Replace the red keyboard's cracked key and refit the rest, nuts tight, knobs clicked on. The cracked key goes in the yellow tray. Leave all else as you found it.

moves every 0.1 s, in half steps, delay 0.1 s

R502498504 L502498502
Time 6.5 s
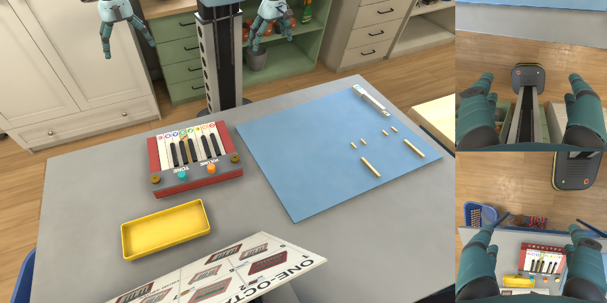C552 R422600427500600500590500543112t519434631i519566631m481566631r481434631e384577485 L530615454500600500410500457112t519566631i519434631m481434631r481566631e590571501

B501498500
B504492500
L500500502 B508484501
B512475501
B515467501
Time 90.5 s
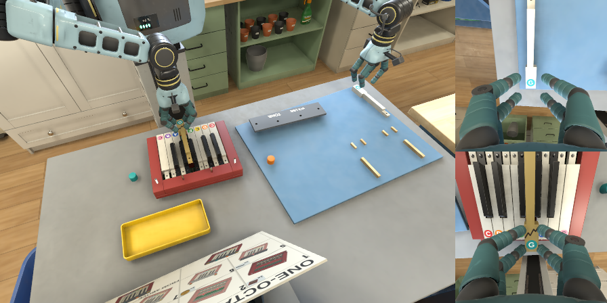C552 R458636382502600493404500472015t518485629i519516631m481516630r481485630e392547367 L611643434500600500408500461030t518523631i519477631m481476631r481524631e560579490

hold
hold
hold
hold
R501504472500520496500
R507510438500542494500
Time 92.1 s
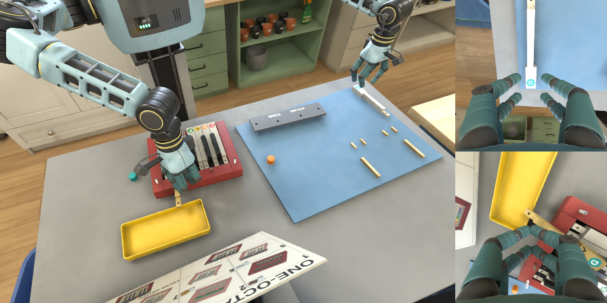C552 R467640329507598484437517576000t518491630i519507629m481508629r481493629e397557364 L611643433500600500408500461030t518523631i519477631m481476631r481524631e560579491

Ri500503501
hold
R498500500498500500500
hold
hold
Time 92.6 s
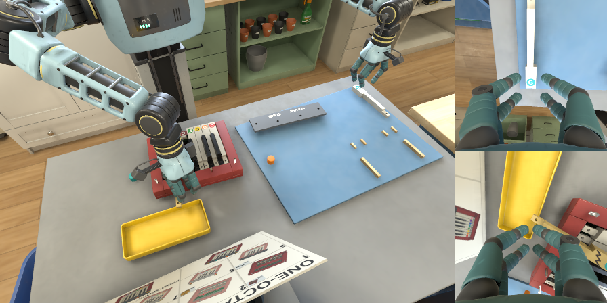C552 R467640326507598481442519579005t518489631i519511631m481511631r481489631e397557364 L611643434500600500408500461030t518523631i519477631m481476631r481524631e560579491

R498498502
hold
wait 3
R491484518502496500500t500492499i500508500m500508500r500492500
R484472537504488500500t500487499i500513500m500513500r500487500
R477466559510464498500t500489500
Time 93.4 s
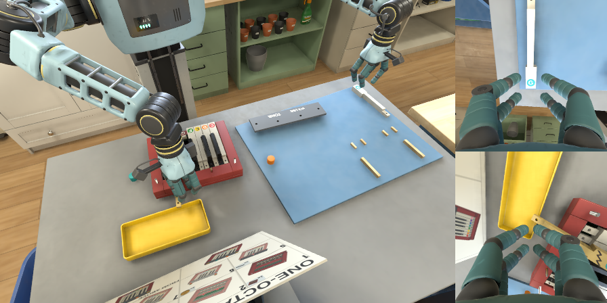C552 R467640327507598481441519579008t518488631i519512631m481512631r481488631e397557364 L611643434500600500408500461030t518523631i519477631m481476631r481524631e560579491

R471470571516438501500r500493500
R467478579522412503500
R467486579526396505500
R467490577528390509500
R469492571527392513500
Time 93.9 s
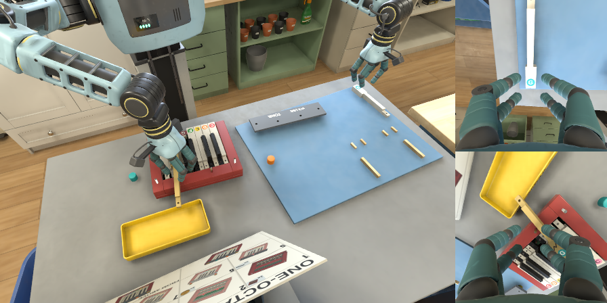C552 R462634341511599495413512547030t518477631i519524631m481523631r481477631e386555364 L611643434500600500408500461030t518523631i519477631m481476631r481524631e560579491

R471494559521406515500e506508498
R478496547515424513500
R485496529510452508500
R491498516
hold
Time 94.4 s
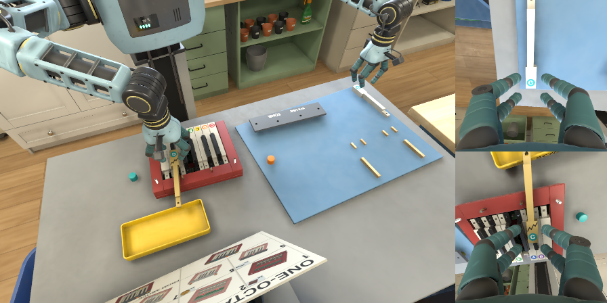C552 R457633353499599513401501487031t518477631i519524631m481524631r481477631e386557363 L611643434500600500408500461030t518523631i519477631m481476631r481524631e560579490

hold
hold
hold
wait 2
R496520504
R496538508
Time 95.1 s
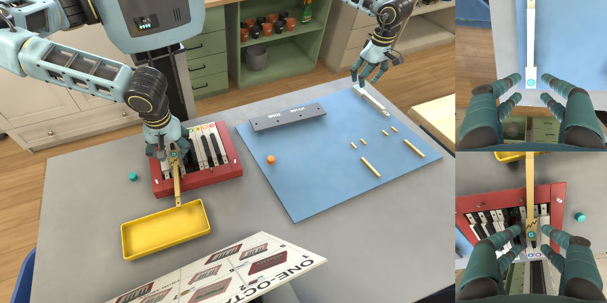C552 R457633353498599514401500484031t518477631i519524631m481524631r481477631e386557363 L611643434500600500408500461030t518523631i519477631m481476631r481524631e560579491

R496552510
R496548508
R496532506
hold
R496504502500500498500
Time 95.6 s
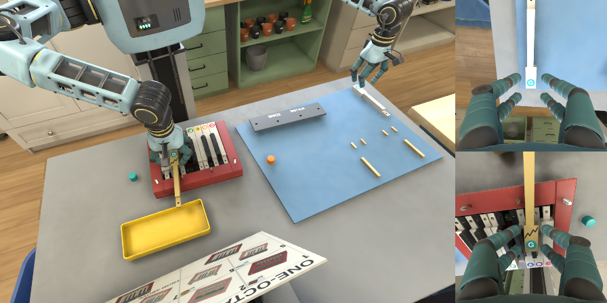C552 R456642355497599514401500484031t518477631i519524631m481524631r481477631e387560363 L611643434500600500408500461030t518523631i519477631m481476631r481524631e560579491

hold
hold
hold
Rt500512500i500488500m500489500r500512500
hold
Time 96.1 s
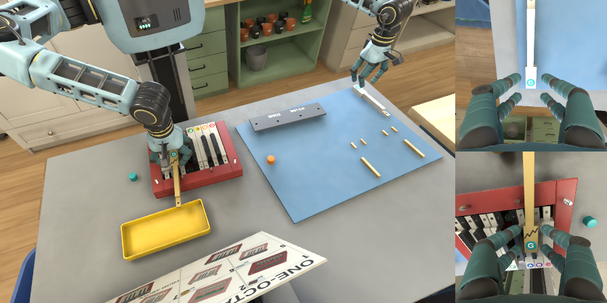C552 R456642355498599514401501484030t518477631i519524631m481523631r481477631e387561362 L611643434500600500408500461030t518523631i519477631m481476631r481524631e560579491

Rt500506500i500489500m500489500
Rt500502499i500497499m500498499r500502499
Rt500515493i500478489m500479490r500521490
Rt500527486i500463477m500464478r500537477
R498498502t500532481i500457469m500457470r500543469
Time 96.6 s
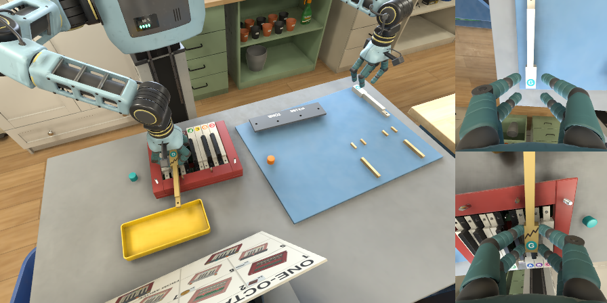C552 R456642355498599514401500484017t518484631i519517631m481517631r481484632e387561362 L611643434500600500408500461030t518523631i519477631m481476631r481524631e560579490

R498492502t500533479i500454464m500455465r500545464
R498480502494500500500t500534478i500453462m500454463r500546462
R498466502484500497500i500453461m500454462
R500456496478508495500i500452460r500546462
R503458484478524493500
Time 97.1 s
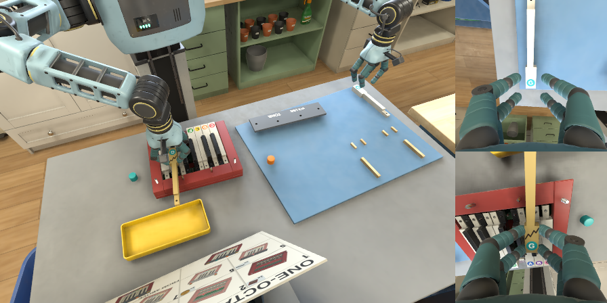C552 R456639355499600509401500484015t518486630i519517631m481517631r481485631e386559363 L611643433500600500408500461030t518523631i519477631m481476631r481524631e560579491

R512470460482548491500
R521486431487578487500e514488503
R530500403489602485500
R535508385487618483500
R535518373485624483500
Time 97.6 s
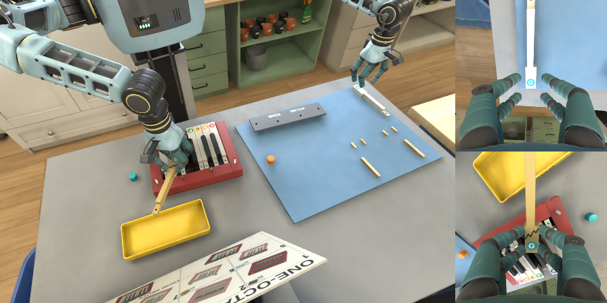C552 R461635342506600496405507530015t518486630i519517631m481517631r481485631e386555364 L611643434500600500408500461030t518523631i519477631m481476631r481524631e560579490

R536530367481626485500
R531534373479614487500
R525536391480596491500
R517526423484568493500
R508516456
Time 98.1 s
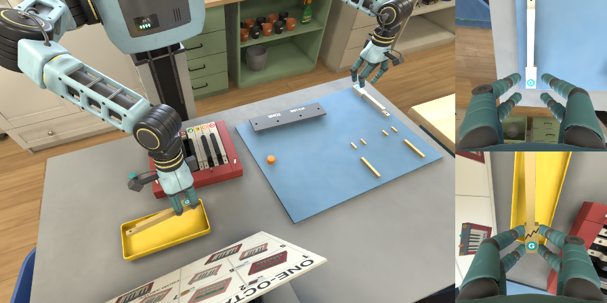C552 R468641316505598479457521588015t518486630i519517631m481517631r481485631e400561364 L611643433500600500408500461030t518523631i519477631m481476631r481524631e560579491

R501506482494516498500
R498500496
hold
R498500502498500500500
hold
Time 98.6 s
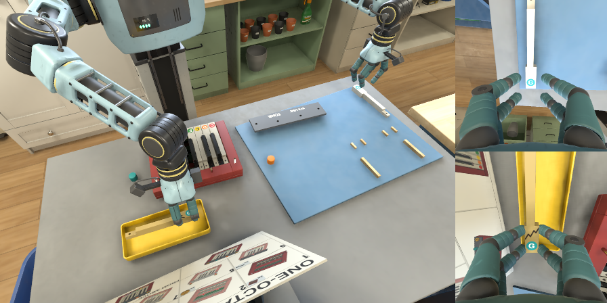C552 R469642312503597476468524592015t518486630i519517631m481517631r481485631e405564365 L611643434500600500408500461030t518523631i519477631m481476631r481524631e560579491

hold
hold
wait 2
R498518500
R498536500t501533479i500452459m500453461
R498550500e508540500
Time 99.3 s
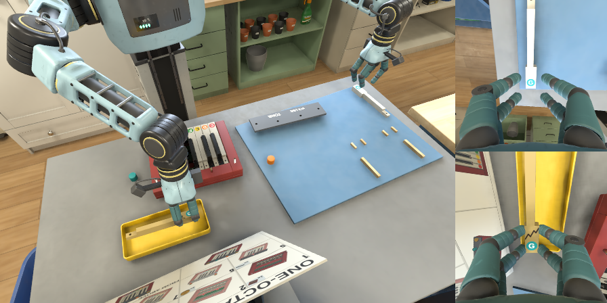C552 R469644312503597475468524591015t518486630i519517631m481517631r481485631e405564365 L611643434500600500408500461030t518523631i519477631m481476631r481524631e560579491

R498550502
R496542502
R496532504
hold
R498508502
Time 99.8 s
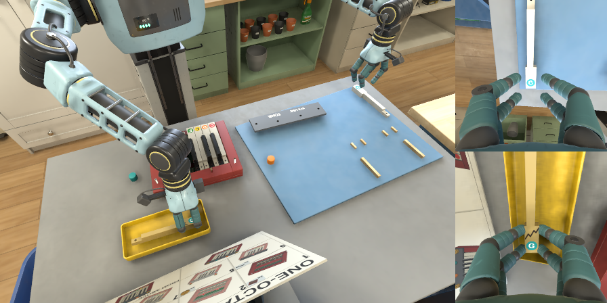C552 R469653312503597475467524591015t519486630i519517631m481516631r481485631e407571365 L611643434500600500408500461030t518523631i519477631m481476631r481524631e560579491

hold
hold
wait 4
Rt500518492i500471484m500472485r500528485
Rt499500500i500499500m500500499r500501500
Rt500498500i500502500m500502500r500498500
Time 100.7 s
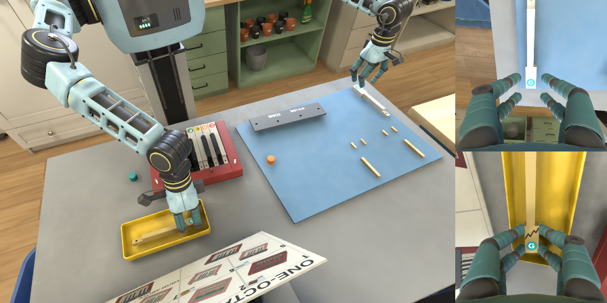C552 R469653312503597475467524591016t519485630i519517631m481517631r481485631e407571365 L611643434500600500408500461030t518523631i519477631m481476631r481524631e560579490

Rt500496500i500504500m500504500r500496500
Rt500494499i500506499m500506500r500493499
Rt500493500m500506500r500493499
Rt500495500m500503500r500495500
Rt500498501i500501500
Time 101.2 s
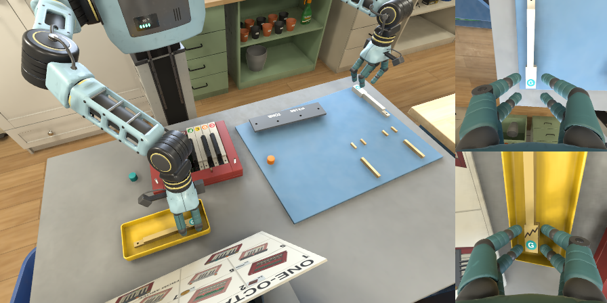C552 R469654312503597475467524591030t519477630i519524631m481523631r481477631e407571365 L611643434500600500408500461030t518523631i519477631m481476631r481524631e560579491

R496482502 L496500502
R496454502500502500500 L498504502
R494428504508502500500r500501500 L498510502
R492412508522502503500 L496514502
R479412519534502503500 L496516502
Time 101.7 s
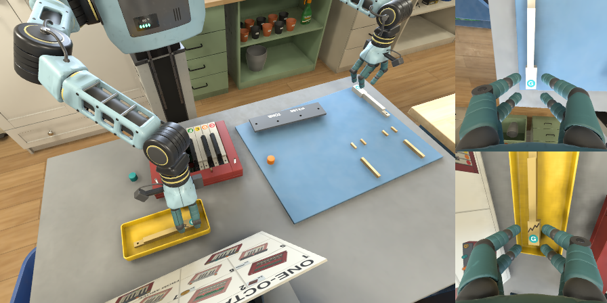C552 R469646313503597477468523592031t519476631i519524631m481524631r481476631e406568364 L611644434500600500408500460030t518523631i519477631m481476631r481524631e560579490

R464424537540500504500 L496516502500502500500
R441446558534500503500 L498516502
R417466578524500503500 L496514502
R396480596 L496512502
R385488605506502500500 L496512502
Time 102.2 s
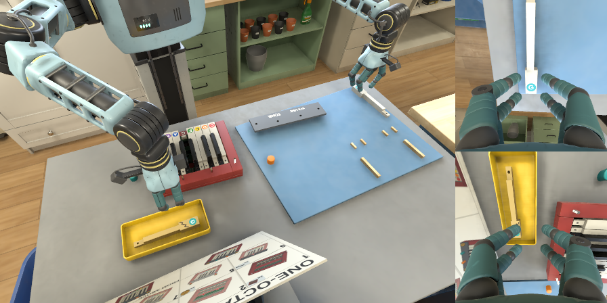C552 R459634323500600498468502595031t519476631i519524631m481524631r481477631e397562363 L611648434499600500408499461030t518523631i519477631m481476631r481524631e560580490

R385492609e363464518 L496512502
R385494609 L498512502
R387494609504502502500 L498514500
R389494607 L498512500
R400494598e386528541 L496512500
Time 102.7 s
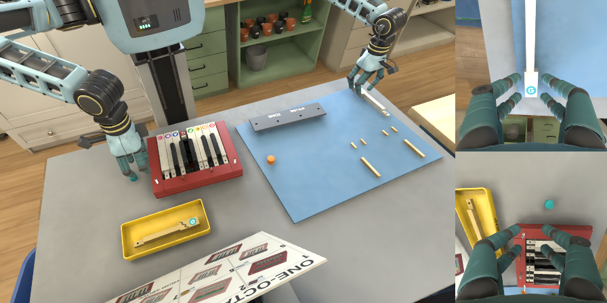C552 R435632344501600498470502595031t519476631i519524631m481524631r481477631e367555367 L611651434499600500408499461030t518523631i519477631m481476631r481524631e560581489

R414496582e404532540 L498510502
R439498557 L498508502
R465500533
hold
hold
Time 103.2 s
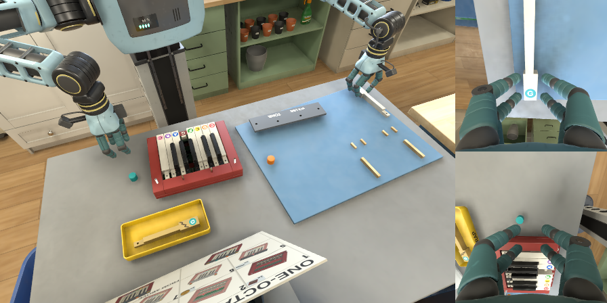C552 R421631358500600499470501595031t519476631i519524631m481524631r481477631e348559374 L611653434500600500408499461030t518523631i519477631m481476631r481524631e560582489

R498500502502502500500
hold
hold
Lt500495501i500505501m500507500r500493500
Lt500489501i500511501m500513500r500487500
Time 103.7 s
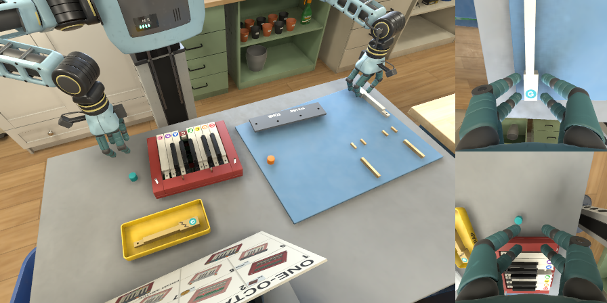C552 R421631358500600500471500596031t519476631i519524631m481524631r481477631e348559375 L611653434500600500408500461030t518523631i519477631m481476631r481524631e560582489

Lt500489500i500511500
Lt500490497i500515495m500515495r500485495
Lt500479488i500532481m500533481r500468481
R498498502 Lt500470481i500544467m500544466r500457467
Lt500473484i500541471m500541470r500459471
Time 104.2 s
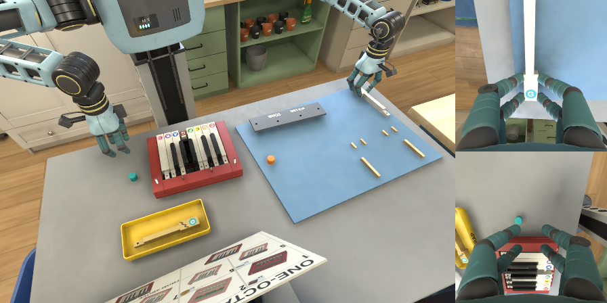C552 R421631358500600500471500596031t519476631i519524631m481524631r481477631e348559374 L611653434500600500408500461016t518516631i519483631m481484632r481516631e560582489

L498494502t500470481i500545465m500545464r500456465
L498486502t500469480i500546462m500546461r500455462
L498466502i500546461m500547460
L496444500r500454462
L494420500
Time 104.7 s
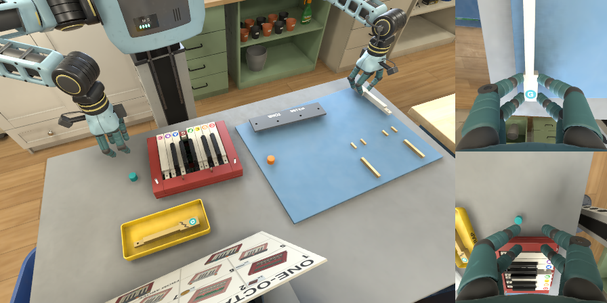C552 R421631358500600500471500596031t519476631i519524631m481524631r481477631e348559375 L611650434500600500408500461015t518515630i519484631m481484631r481515631e560582489

L488406497
L466418491
L439442481
L403468470500502500500
L376486459
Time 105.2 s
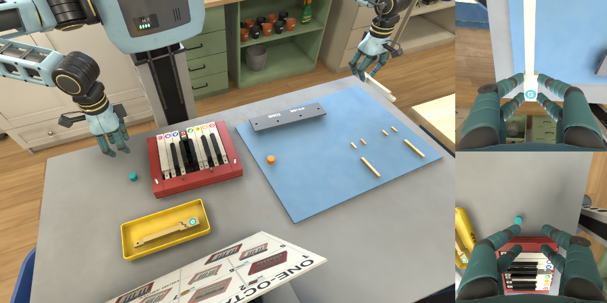C552 R421631358500600500471500596031t519476631i519524631m481524631r481477631e348559375 L605635432500600500408500461015t518515630i519484631m481484631r481515631e559577493

L356496454500504502500
L348500451500504502500
L344502449
L344502449500504502500
L344502449
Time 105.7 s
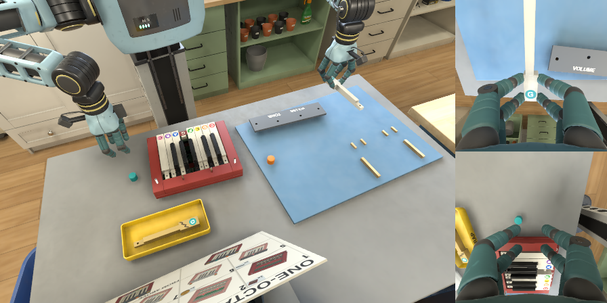C552 R421631358500600500471500596031t519476631i519524631m481524631r481477631e348559374 L576634422501600499407501463015t518515630i519484631m481484631r481515631e559577497

L344502451500504502500e506512450
R498500502 L344502449500504504500e507512440
L344502449
L344502449500504502500
L344502451500504502500
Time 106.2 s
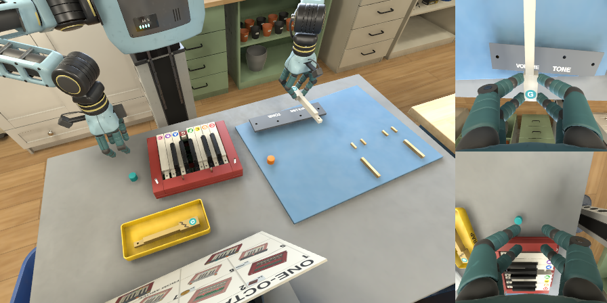C552 R421631358500600500471500596031t519476631i519524631m481524631r481477631e348559375 L544635411501600500406501466015t518515630i519484631m481484631r481515631e560579487

L344502451
L346502451500504502500
L346500451t501469482m500547459r500455461
L348500451500504502500e453516372
L346500451
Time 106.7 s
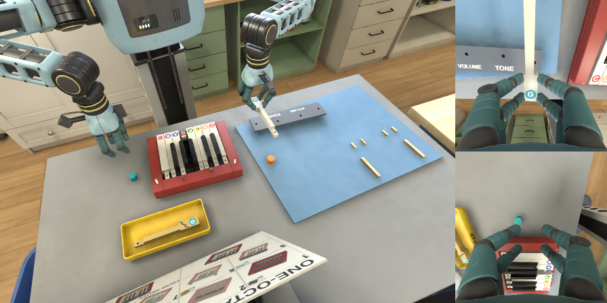C552 R421631358500600500471500596031t519476631i519524631m481524631r481477631e348559375 L512635400501600500405501468015t519515630i519484631m481484631r481515631e557585465

L348502451500504502500
L348502451
L348500451498504502500
L350500452
L356500454498504500500
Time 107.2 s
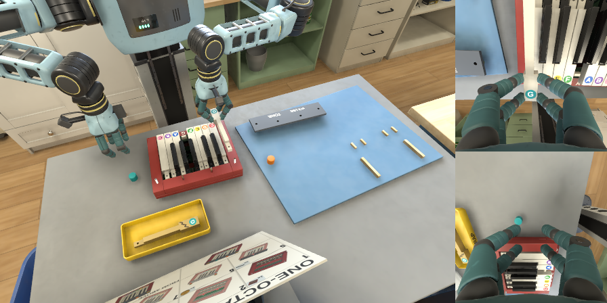C552 R421631358500600500471500596031t519476631i519524631m481524631r481477631e348559375 L481636389500600501404501470015t519515630i519484631m481484631r481515631e542587438

L376500461
L401500470
L439500483
hold
Lt499470482m500547458
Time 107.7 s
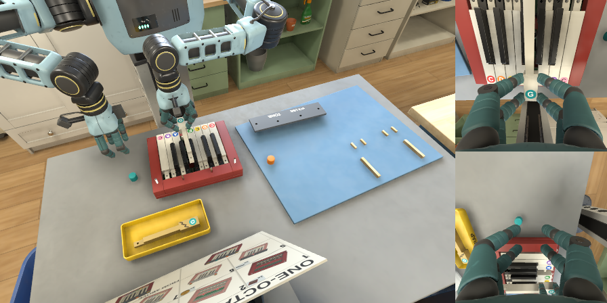C552 R421631358500600500471500596031t519476631i519524631m481524631r481477631e348559375 L459636381501600501404501472015t519515630i519484631m481484631r481515631e522587423

hold
L502500502498500502500
hold
hold
hold
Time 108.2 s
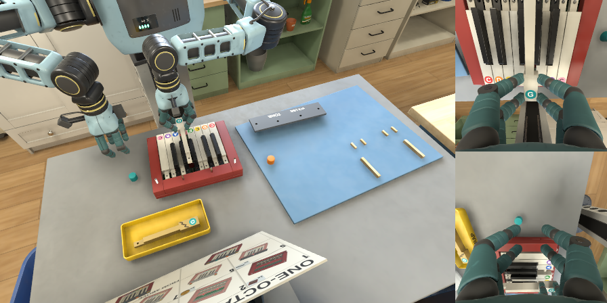C552 R421631358500600500471500596031t519476631i519524631m481524631r481477631e348559375 L458636381500600500404500472015t518515630i519484631m481484631r481515631e522587423

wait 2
L504500504
L506500504
hold
Lt501470483
hold
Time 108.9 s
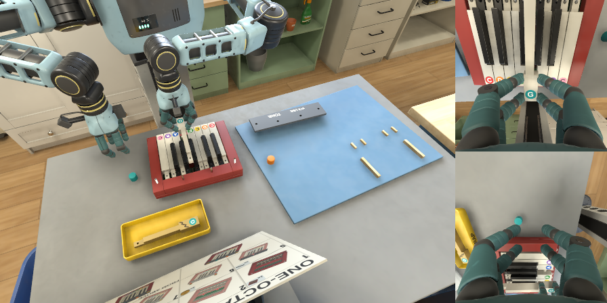C552 R421631358500600500471500596031t519476631i519524631m481524631r481477631e348559375 L459636381500600500404500472015t518515630i519484631m481484631r481515631e523588423

hold
hold
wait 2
L500502502508502502500
L498506502516502505500
L498514502518502505500
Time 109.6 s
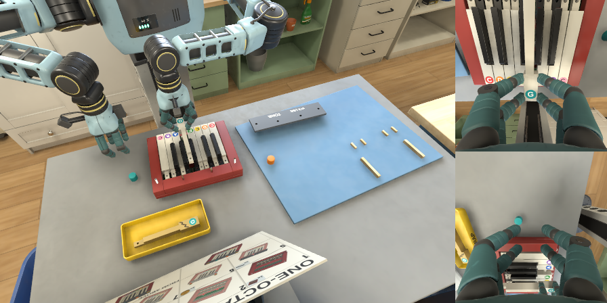C552 R421631358500600500471500596031t519476631i519524631m481524631r481477631e348559375 L459636381500600502404500472015t519515630i519484631m481484631r481515631e523588423

L498520502516502505500
L500528502
L500532502
L502526502t500471484i500546460r500454461
L500518502498498500500
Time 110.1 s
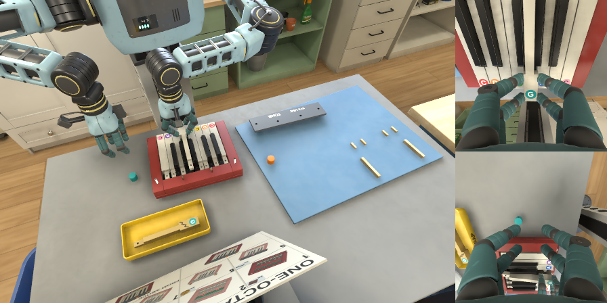C552 R421631358500600500471500596031t519476631i519524631m481524631r481477631e348559375 L458642381497599511404500473015t519515630i519484631m481484631r481515631e520590423

L502512502498500500500
L502510502500502500500
L502510502
L502510502502500500500
L502508500
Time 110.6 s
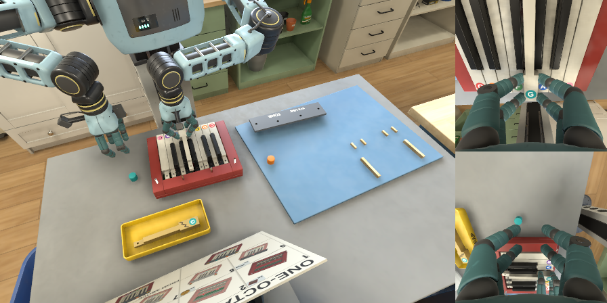C552 R421631358500600500471500596031t519476631i519524631m481524631r481477631e348559375 L458644381498600510403500474015t519515630i519484631m481484631r481515631e520591423

L502506498
hold
Li500546462m500547457r500454460
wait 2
L502500502500500500500
hold
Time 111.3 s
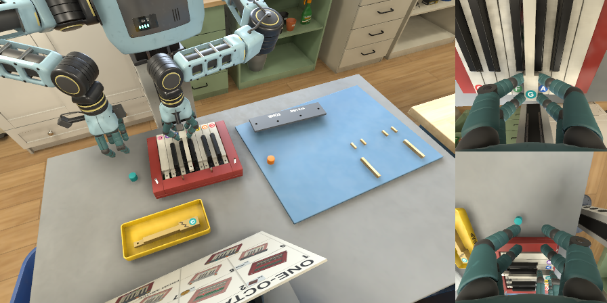C552 R421631358500600500471500596031t519476631i519524631m481524631r481477631e348559375 L459644381498600509404500473015t519515630i519484630m481484631r481515631e520591423

hold
hold
Lt500473487i500543467m500545462r500457465
Lt500487495i500523489m500525487r500477488
Lt500501500i500499500m500499500r500501500
Lt500502500i500497500m500497500r500502500
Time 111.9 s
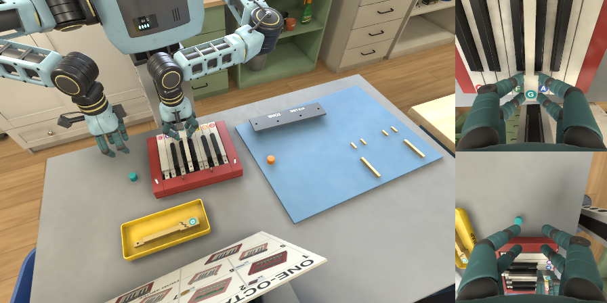C552 R421631358500600500471500596031t519476631i519524631m481524631r481477631e348559375 L459644381498600508404500473016t519516630i519484630m481484631r481516631e520591423

Lt500504500i500496500m500495500r500504500
Lt500504500i500496500
L500498502r500503500
Lt500501500
Lt500499500
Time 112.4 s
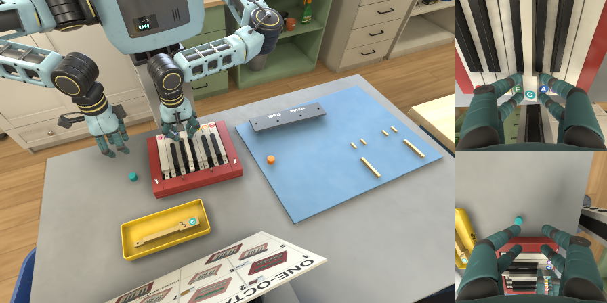C552 R421631358500600500471500596031t519476631i519524631m481524631r481477631e348559375 L459645381498600509404500473026t519521630i519479631m481479632r481520631e520591423

L500490504498500500500
L500478504492500500500
L500466506486500497500
L500462508484500495500t500501500m500498500r500501500
L500470506488500495500t500502501
